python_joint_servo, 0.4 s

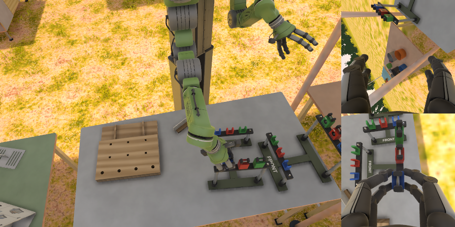R joints 31 11 81 9 71 -126 51, 570 -365 287, 22 37 -90, 85 -53 -1, 19, tips 19 -17 147, 18 17 147, -18 17 146, -18 -18 146. L joints -25 -62 75 125 108 117 155, 408 195 412, 73 26 -63, -66 3 -75, 126, tips 18 74 147, 18 -74 147, -18 -74 147, -18 74 147. Torso joints 840. Base. Camera 784 -699 1139, -51 28 -81, 58 81 -9
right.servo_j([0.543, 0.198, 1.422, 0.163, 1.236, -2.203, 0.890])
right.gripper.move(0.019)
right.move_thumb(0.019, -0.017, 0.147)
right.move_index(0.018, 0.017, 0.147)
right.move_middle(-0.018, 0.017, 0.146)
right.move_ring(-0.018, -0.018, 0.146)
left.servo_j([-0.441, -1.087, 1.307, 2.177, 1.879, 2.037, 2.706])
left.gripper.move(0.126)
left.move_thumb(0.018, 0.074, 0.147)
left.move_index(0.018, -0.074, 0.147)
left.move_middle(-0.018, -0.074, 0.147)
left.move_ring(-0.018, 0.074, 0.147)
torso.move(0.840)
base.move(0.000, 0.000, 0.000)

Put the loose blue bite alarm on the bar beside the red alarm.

right.servo_j([0.531, 0.215, 1.381, 0.184, 1.223, -2.178, 0.884])
right.gripper.move(0.004)
right.move_thumb(0.019, 0.007, 0.135)
right.move_index(0.018, -0.016, 0.129)
right.move_middle(-0.018, -0.016, 0.129)
right.move_ring(-0.018, 0.014, 0.130)
left.servo_j([-0.442, -1.089, 1.307, 2.179, 1.878, 2.038, 2.706])
